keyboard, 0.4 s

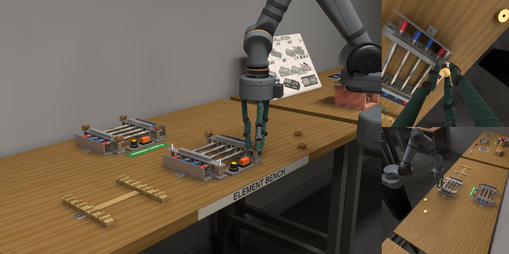R 183 430 1247, 1 100 0, 82 0 57, 31. Base. Camera 487, 0 29 96, 100 1 0

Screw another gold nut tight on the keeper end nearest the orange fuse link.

> e23 x9
